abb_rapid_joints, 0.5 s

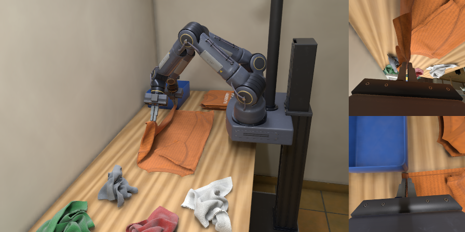R joints -32 69 -46 89 -5 36 105, 527 -249 68, 4 -43 -90, -100 2 -5, 4. L joints -18 51 -5 90 -56 71 -35, 508 219 177, 1 62 -78, -100 -7 -7, 4. Torso joints 570. Base. Camera 26 1501 809, 26 -87 -41, -96 -26 -5
T_ROB_R: MoveAbsJ [-32.0,69.4,-46.0,89.0,-4.6,35.6,104.6], vmax, fine, tool0;
T_ROB_R: g_MoveTo 3.8;
T_ROB_L: MoveAbsJ [-18.4,51.2,-5.1,90.1,-56.2,71.5,-34.8], vmax, fine, tool0;
T_ROB_L: g_MoveTo 4.0;
Set_torso [570.4];
Set_base [0.0,0.0,0.0];

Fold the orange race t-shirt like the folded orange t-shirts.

T_ROB_R: MoveAbsJ [-35.9,70.0,-48.1,98.1,-3.8,23.8,108.6], vmax, fine, tool0;
T_ROB_R: g_MoveTo 0.0;
T_ROB_L: MoveAbsJ [-19.5,46.8,-7.2,106.4,-56.9,59.7,-13.7], vmax, fine, tool0;
T_ROB_L: g_MoveTo 5.2;
Set_base [-0.1,0.0,0.0];
